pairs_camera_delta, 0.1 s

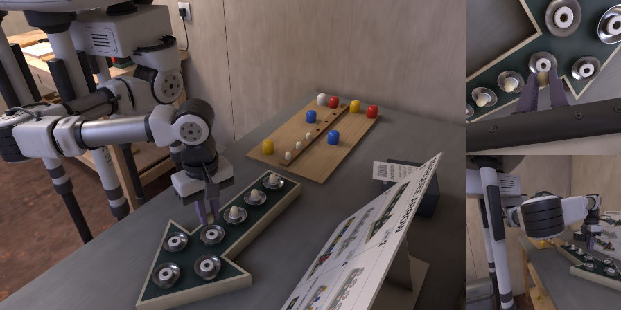R -50 127 696, 8 82 56, -86 34 -39, 17. Base. Camera 597, -7 -82 -56

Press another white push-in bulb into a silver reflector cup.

position x=+1 y=+7 z=+4 grip=-17
